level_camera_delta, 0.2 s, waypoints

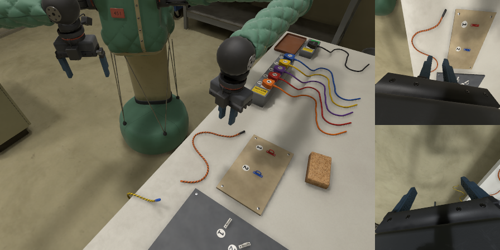R -333 468 642, 0 100 0, 100 0 2, 110. L 104 527 491, 0 100 0, 70 0 -72, 26. Camera 1502, -2 75 66, 100 3 0

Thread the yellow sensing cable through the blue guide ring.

R500500501500500500500 L465510478500519500500
